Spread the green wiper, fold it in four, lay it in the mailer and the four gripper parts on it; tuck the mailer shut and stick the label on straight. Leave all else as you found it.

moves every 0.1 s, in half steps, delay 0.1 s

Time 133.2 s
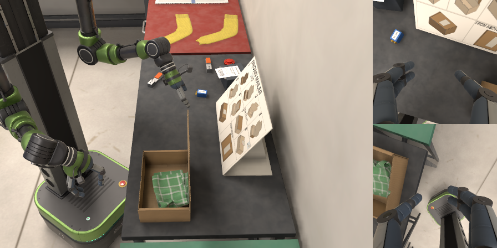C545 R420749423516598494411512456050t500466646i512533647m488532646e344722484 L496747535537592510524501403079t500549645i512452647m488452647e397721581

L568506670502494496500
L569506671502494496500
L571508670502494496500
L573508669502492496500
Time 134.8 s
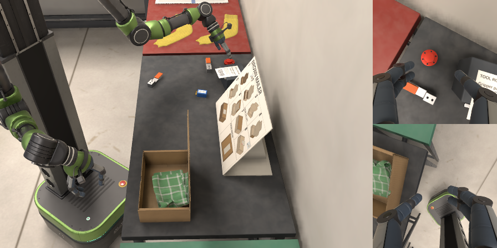C545 R420749423516598494411512456050t500466646i512533647m488532646e344722484 L545762639538591517541499409079t500549645i512452647m488452647e443710601

hold
hold
hold
hold
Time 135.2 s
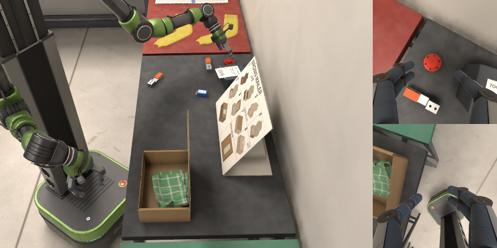C545 R420749423516599494411512456050t500466646i512533647m488532646e344722484 L548765643538591518542500409079t500549645i512452647m488452647e446708604

hold
hold
L498496497
L497496495
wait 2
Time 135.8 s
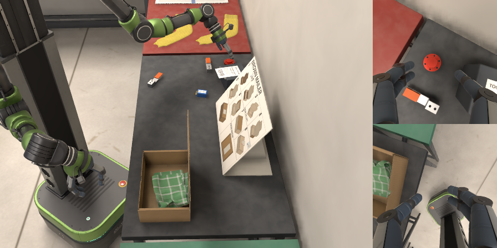C545 R420749423516599494411512456050t500466646i512533647m488532646e344722484 L548765643538591518542500409079t500549645i512452647m488452647e446708603

hold
L509524509
L520548518
L525568522
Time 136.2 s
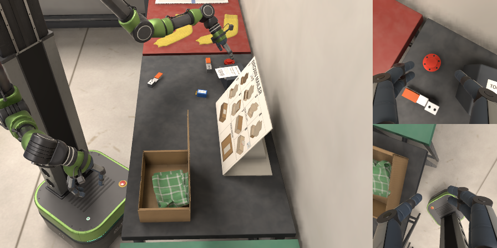C545 R420749423516598494411512456050t500466646i512533647m488532646e344722484 L549767643538591518542500409079t500549645i512452647m488452647e446708604

L522570521
L515564514
L506552508503498500500
L501534502
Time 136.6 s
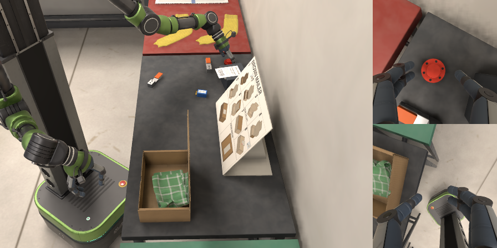C545 R420749423516599494411512456050t500466646i512533647m488532646e344722484 L553779646538591518542500409079t500549645i512452647m488452647e453702608

L497516500
L497502500500500500500
Lt500496500i500503500m500504500
Lt500488500i500511500m500511500
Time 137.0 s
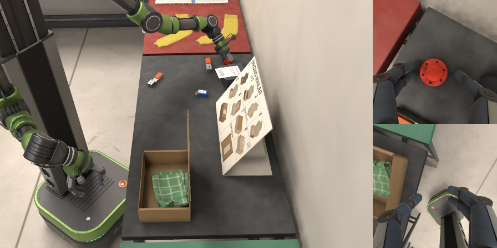C545 R420749423516598494411512456050t500466646i512533647m488532646e344722484 L553782647538591519543501410079t500549645i512452647m488452647e455700610

Lt500488500i500511500m500511500
Lt500488500i500512500m500512500
Lt500488500i500512500m500512500
Lt500495500i500511500m500512500
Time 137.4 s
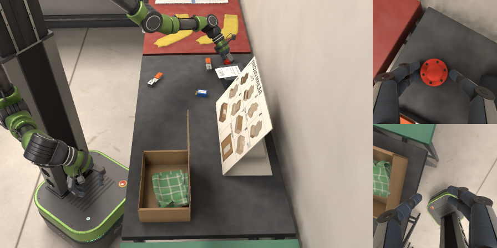C545 R420749423516599494411512456050t500466646i512533647m488532646e344722484 L553782647538591519543501410058t500537645i512462647m488461647e456700610

Lt500495500i500505500m500505500
Lt500498499m500501499
Lt500488497i500506498m500508498
Lt500479494i500514496m500516496
Lt500473491i500519494m500522495
L497500500m500523494
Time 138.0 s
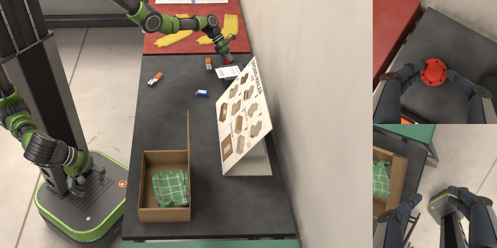C545 R420749423516599494411512456050t500466646i512533647m488532646e344722484 L553782646538591519543501410045t500531645i512472646m488466647e456700610

Lt500480493i500518495m500521495
L497504500t500482494i500516496m500519496
Lt500484495i500514496m500517496
Lt500485496i500513497m500516497
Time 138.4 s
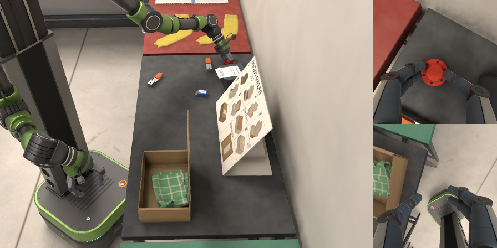C545 R420749423516598494411512456050t500466646i512533647m488532646e344722484 L553781647538591518543500410036t500525643i512474646m488468646e456699610

Lt500487497i500512497m500515497
L497498500500500500500
hold
Li500511497
hold
L497498500
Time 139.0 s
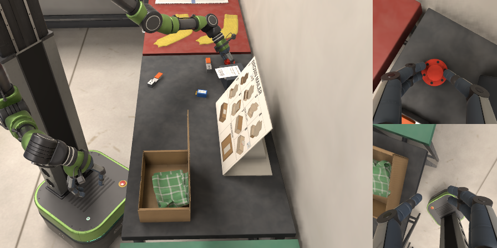C545 R420749423516599494411512456050t500466646i512533647m488532646e344722484 L553781647538591518543500410037t500525644i512474646m488469646e455700610

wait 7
Lm500514497
L499500498t500494498i500504498m500508498
L499504498t500509501i500490500m500495500
Lt500522501i500480500m500485500
Lt500525501i500477501m500483500
Lt500525500i500484500
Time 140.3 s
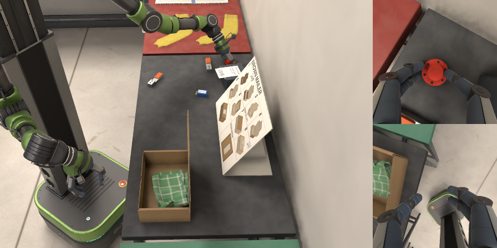C545 R420749423516598494411512456050t500466646i512533647m488532646e344722484 L553781647538591518543500410046t500530645i512468646m488465647e455699610

Lt500512500
Lt500502500
Lt500497500m500497500
hold
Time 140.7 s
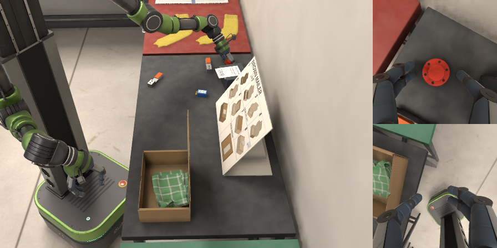C545 R420749423516599494411512456050t500466646i512533647m488532646e344722484 L553782646538591518543500410083t500553645i512452646m488453646e456699610

L497494500t500498500
L497486500498496501500m500500501
L499478498497490502500m500501500
L499478498496478505500
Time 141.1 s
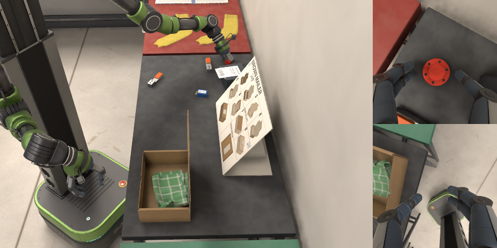C545 R420749423516599494411512456050t500466646i512533647m488532646e344722484 L553781647538591518543500410081t500549645i512452646m488451647e455700610

L502484499493466507500
L502490499491458509500
L502496499490456510500
L500496497490454510500
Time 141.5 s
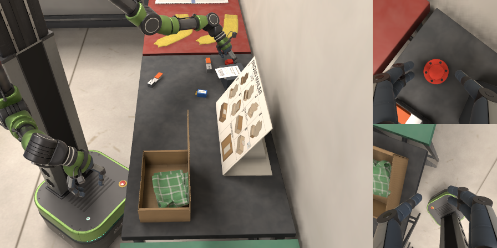C545 R420749423516599494411512456050t500466646i512533647m488532646e344722484 L553779647532592520554499416080t500549645i512452646m488452647e455701608

L500496500490454510500
L500496500490454510500
L500496500490456510500
L502496499490456510500
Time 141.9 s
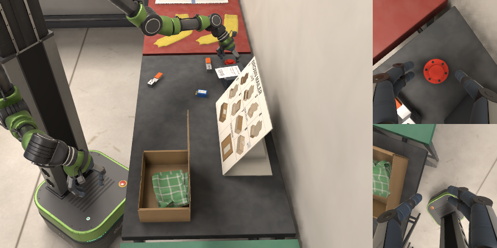C545 R420749423516599494411512456050t500466646i512533647m488532646e344722484 L553779647521595521574498433080t500549645i512452646m488452646e456701606

L500496500491456509500
L500502500493468507500
L497512500
L497518500
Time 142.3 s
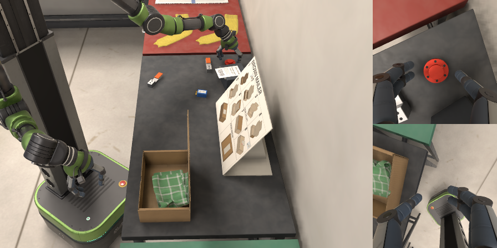C545 R420749423516599494411512456050t500466646i512533647m488532646e344722484 L553779647510598519590500456080t500549645i512452646m488452646e458699606

L497520500500498500500
L497514500
hold
hold
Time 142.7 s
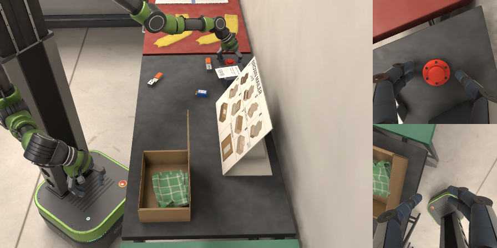C545 R420749423516599494411512456050t500466646i512533647m488532646e344722484 L553782647508598519591500458080t500549645i512452646m488452646e460697606

Lt500496500i500504500m500504500
Lt500488500i500512500m500512500
Lt500487500i500512500m500513500
Lt500488500i500512500m500513500
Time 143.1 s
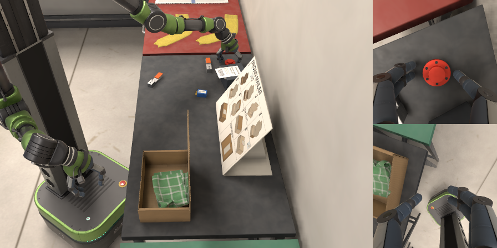C545 R420749423516599494411512456050t500466646i512533647m488532646e344722484 L553782647508598519591501458069t500543645i512458646m488456646e460697607

Lt500488500i500512500m500512500
Lt500502500i500511500m500512500
Lt500495499i500504500m500504500
Lt500486496i500509498m500509499
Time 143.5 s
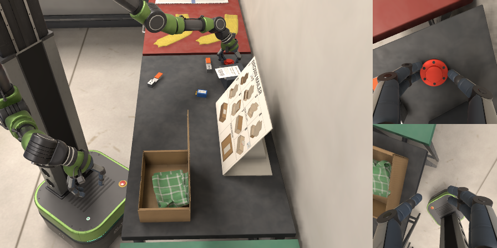C545 R420749423516599494411512456050t500466646i512533647m488532646e344722484 L553782647508598519591501458050t500534646i512468647m488466646e461697607

Lt500473492i500513496m500513497
Lt500473491i500517495m500517496
Lt500473492i500520495m500520496
Lt500475492m500521495
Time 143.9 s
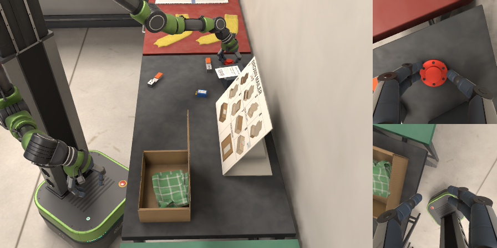C545 R420749423516599494411512456050t500466646i512533647m488532646e344722484 L553782646508598519591501458046t500531644i512468646m488466646e461697606

Lt500475493
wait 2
L496476498
L494454495
L486430483500504500500
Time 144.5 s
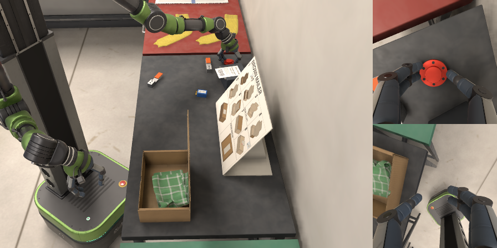C545 R420749423516599494411512456050t500466646i512533647m488532646e344722484 L553782646508598519591501458046t500531644i512468646m488466646e460697606

L474418467498508501500i500516496m500524494
L454410442498514501500
L441404419497518502500
L425406396498524501500
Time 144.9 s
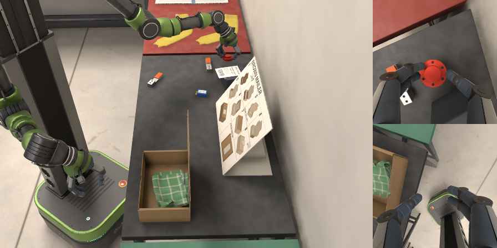C545 R420749423516599494411512456050t500466646i512533647m488532646e344722484 L550770642509598518589500455044t500529644i512472646m488465647e452705602

L418410379498528501500
L411420367499532498500
L408430359500534497500
L406442353502534496500
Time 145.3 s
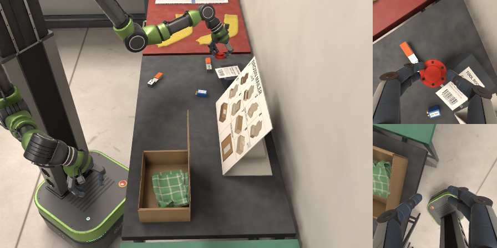C545 R420749423516599494411512456050t500466646i512533647m488532646e344722484 L538756624512598516582500442044t500529644i512472646m488465647e438714592

L409450349504536495500
L409460346505536494500
L411468342506538491500
L413478341508536490500
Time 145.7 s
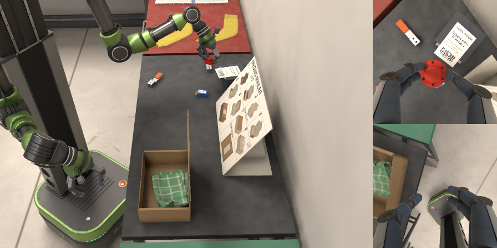C545 R420749423516599494411512456050t500466646i512533647m488532646e344722484 L524747599518597516569499427044t500529644i512472646m488465647e422720582

L414486340506536488500
L416492339506536488500
L419498337506536488500
L421504336506536488500
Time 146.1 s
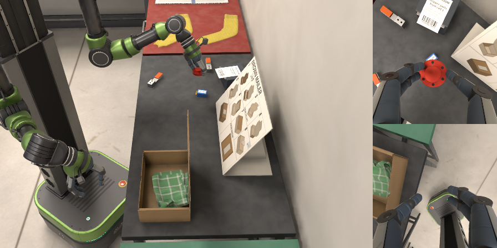C545 R420749423516599494411512456050t500466646i512533647m488532646e344722484 L512744577526595516555499416044t500529644i512472646m488465647e405722578

L425508335505534489500
L430510334505534489500
L433512332503532490500
L436514330503532490500
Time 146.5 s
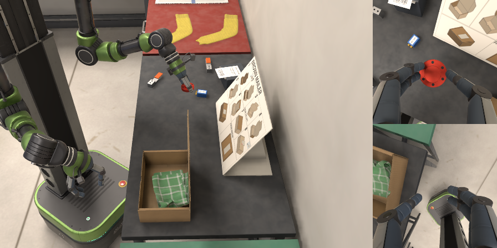C545 R420749423516599494411512456050t500466646i512533647m488532646e344722484 L498745547536592514536501407044t500529644i512472646m488465647e394721581

L441516329501530492500
L447516327501530494500
L451518326500530497500
L459518323499528498500
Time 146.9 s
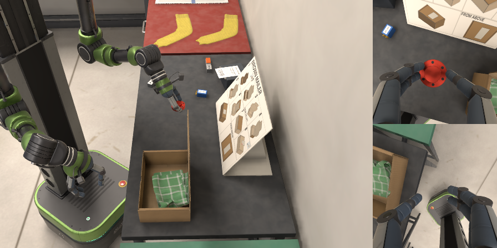C545 R420749423516599494411512456050t500466646i512533647m488532646e344722483 L489747519542590510520502402044t500529644i512472646m488465647e397721583

L465520322500528500500
L474522320500526503500
L481524320499526506500
L492530325497524510500t500478493i500516495m500524493
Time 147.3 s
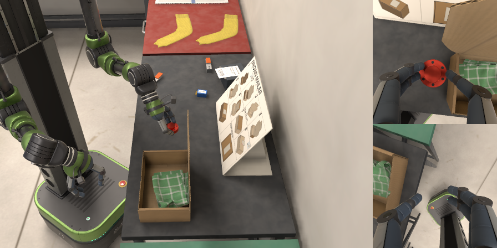C545 R420749423516599494411512456050t500466646i512533647m488532646e344722484 L483751490544590505505503400044t500529644i512472646m488465647e408721573

L501538331495522511500
L508546352495518511500
L512552379495514511500
L514558412497510510500
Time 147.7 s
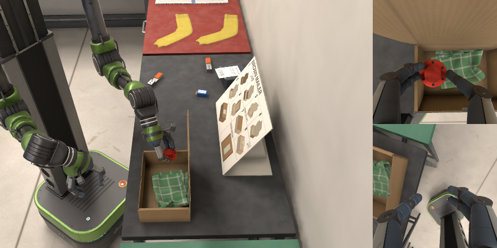C545 R420749423516599494411512456050t500466646i512533647m488532646e344722484 L483757463539592499492502400044t500530644i512472646m488465646e418718554

L512562438497508507500
L511568460498506504500
L507572475
L505574489
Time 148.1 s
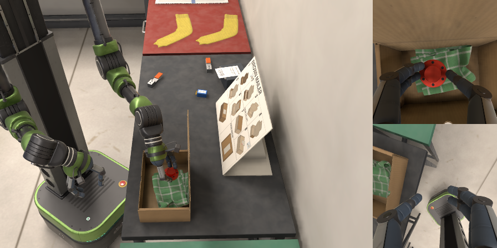C545 R420749423516598494411512456050t500466646i512533647m488532646e344722484 L485767450535594497487501401044t500530644i512472646m488465646e423713544

L502570496
L500548500498500501500
L500526503
hold
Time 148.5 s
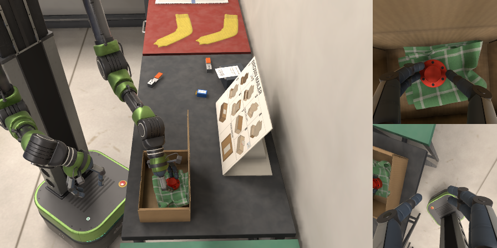C545 R420749423516598494411512456050t500466646i512533647m488532646e344722484 L485779449535594496487501401044t500530644i512472646m488465646e425712542

L500500503
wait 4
L500498503
hold
hold
Lt500489498i500508498m500513498
Lt500499500i500500501m500500501
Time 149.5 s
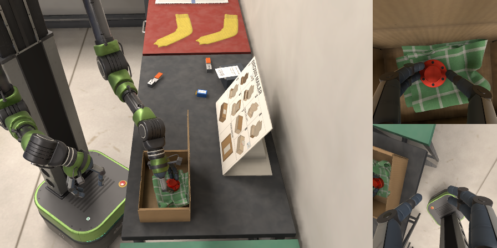C545 R420749423516598494411512456050t500466646i512533647m488532646e344722484 L485780449534594496487500401044t500530644i512472646m488465646e425712542

Lt500502500i500498500m500499500
Lt500503500i500497500m500498500
Lt500504500i500496500m500497500
Lt500506500i500491500m500495499
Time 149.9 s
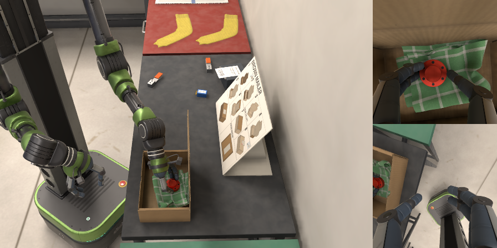C545 R420749423516598494411512456050t500466646i512533647m488532646e344722484 L485780449534594496487500401049t500532645i512470646m488463647e425712542

Lt500506501i500491500m500497500
Li500494500m500501500
Lm500502500
Lt500501500
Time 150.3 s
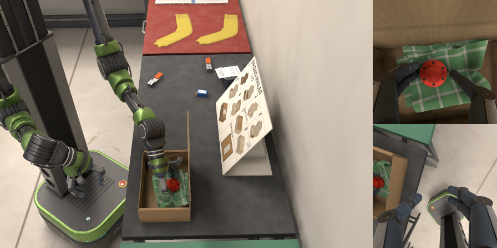C545 R420749423516598494411512456050t500466646i512533647m488532646e344722484 L485780449534594496487500401060t500538645i512462646m488460647e425712542

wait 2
L498466504
L498436504
L495416511
L492418520500498497500t500496500i500504500m500504500
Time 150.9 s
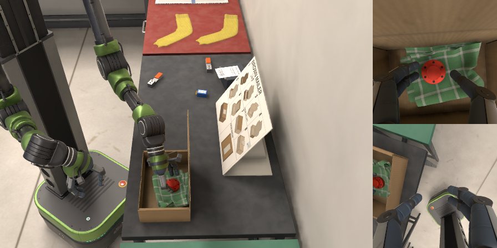C545 R420749423516599494411512456050t500466646i512533647m488532646e344722484 L485774449534594496487500401060t500539645i512462646m488461647e425712543

L488422538500496497500t500495500i500505500m500505500
L484426558501494494500m500505500
L483430590500488493500t500494499i500504499m500505499
L482434620500484490500t500499500i500501500m500502500
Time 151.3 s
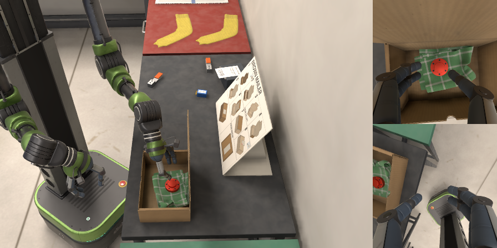C545 R420749423516599494411512456050t500466646i512533647m488532646e344722484 L483761455536593496489500401052t500535645i512466647m488466647e422715548

L485446650500478490500
L493458667501476492500
L505474677501472494500
L515486681499470496500
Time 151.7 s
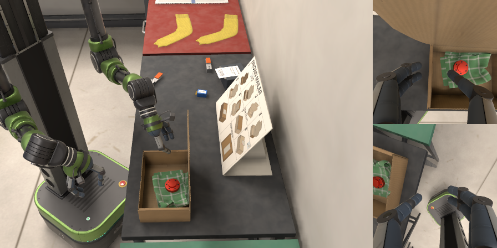C545 R420749423516598494411512456050t500466646i512533647m488532646e344722484 L482753479541591500500500400050t500534645i512467646m488467647e413720564

L525496681497468500500
L531502679496466501500
L538508679495464503500
L542510678495462503500
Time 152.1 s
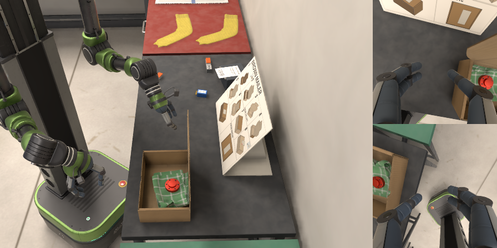C545 R420749423516598494411512456050t500466646i512533647m488532646e344722484 L486752508541591505518498402050t500534645i512467646m488467647e402722580

L548512676493460505500
L552514674492458506500
L554514675491456509500
L557514675490454510500
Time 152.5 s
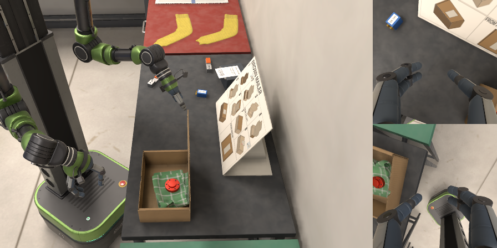C545 R420749423516598494411512456050t500466646i512533647m488532646e344722483 L493754536536593509539494408050t500534645i512467646m488467647e391720585

L559512674490450510500
L562512674488448511500
L562512674486446512500
L561512677486444512500
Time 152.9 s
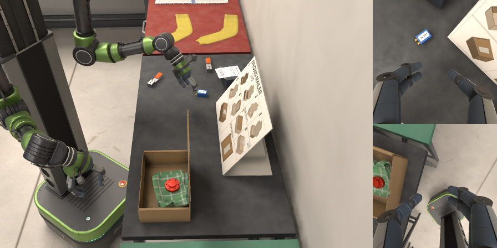C545 R420749423516598494411512456050t500466646i512533647m488532646e344722483 L503756564527596511563492423050t500534645i512467646m488467647e391721579

L561510677485442513500
L561508677486440515500
L563508676486438515500
L563508676486436515500
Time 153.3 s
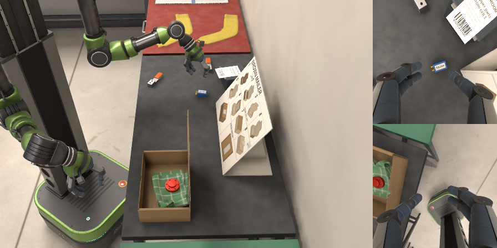C545 R420749423516598494411512456050t500466646i512533647m488532646e344722483 L512758592515598509585492448050t500534645i512467646m488467647e404722578

L562512672484434516500
L560518665484436516500
L553532641486444512500
L545542613490456510500
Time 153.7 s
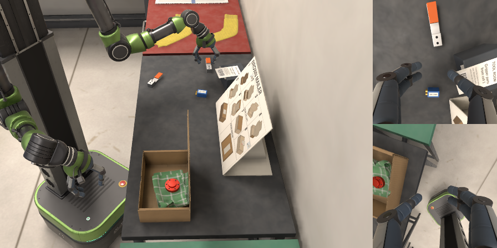C545 R420749423516598494411512456050t500466646i512533647m488532646e344722484 L521760616505600504597496477050t500534645i512467646m488467647e423719585

L528536571495472506500
hold
hold
L500500503
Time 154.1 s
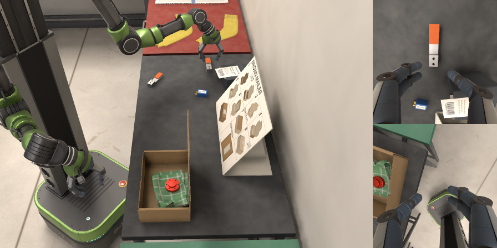C545 R420749423516599494411512456050t500466646i512533647m488532646e344722484 L527766631500600499600500497050t500534645i512467646m488467647e433716592

hold
hold
L494526502
L491552501
